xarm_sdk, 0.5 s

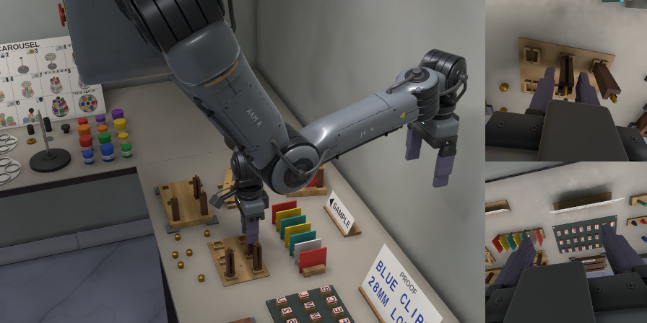R 546 -97 368, 0 0 -100, 0 -100 0, 94. L 248 159 73, 0 0 -100, 0 -100 0, 32. Base. Camera -82 -958 1035, 23 81 -54, 96 -29 -3
right.set_servo_cartesian([546.2, -97.0, 368.2, -180.0, 0.0, 0.0])
right.set_gripper_position(850)
left.set_servo_cartesian([248.0, 159.5, 72.9, -180.0, 0.0, -0.1])
left.set_gripper_position(290)
base.move(0.0, 0.0, 0.0)

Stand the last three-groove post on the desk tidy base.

right.set_servo_cartesian([546.2, -96.8, 368.3, -180.0, 0.0, 0.0])
left.set_servo_cartesian([247.9, 159.5, 73.2, -180.0, 0.0, -0.1])
left.set_gripper_position(73)
base.move(-0.1, -0.1, 0.0)
